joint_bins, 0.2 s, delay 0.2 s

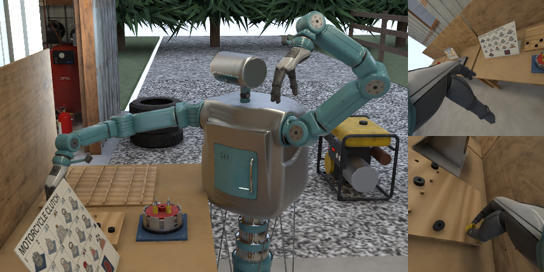R joints 85 50 -74 60 86 -54 -11, 659 -392 69, 0 0 -100, 95 31 0, 4, tips 15 33 124, 16 59 125, 6 44 65. L joints 22 130 42 101 -52 93 -145, 325 306 496, 0 0 -100, -100 0 0, 96, tips 15 12 123, 21 -106 124, 4 -106 125. Torso joints 275. Base. Camera 1563 1000 776, -75 -60 -28, -63 78 0

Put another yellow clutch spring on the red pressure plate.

135 140 118 168 119 126 159 0 128 128 128 128 128 128 128 129 127 128 128 128 128 128 128 128 255 128 128 128 128 128 128 128 128 128 128 128 128 128
